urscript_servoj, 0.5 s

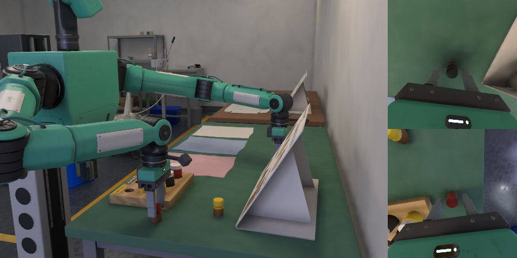R joints 74 58 -88 126 -105 86 -111, 451 -243 839, 1 0 -100, 0 -100 0, 50. L joints 77 35 -81 67 80 -87 30, 731 295 839, 0 0 -100, -1 -100 0, 51. Torso joints 585. Base. Camera 803 -1066 1250, -28 94 -22, 96 28 -2
servoj([1.2831, 1.0057, -1.5284, 2.1945, -1.8253, 1.4986, -1.9437]) # right
rq_move(140) # right
servoj([1.3449, 0.6177, -1.4129, 1.1614, 1.3911, -1.5200, 0.5240]) # left
rq_move(138) # left
set_torso([0.585])
set_base([0.000, 0.000, 0.0000])

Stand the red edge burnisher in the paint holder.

servoj([1.2776, 1.0102, -1.5274, 2.1947, -1.8314, 1.4880, -1.9473]) # right
rq_move(149) # right
servoj([1.3420, 0.6165, -1.4133, 1.1584, 1.3896, -1.5176, 0.5227]) # left
rq_move(147) # left
set_base([0.000, 0.000, -0.0001])
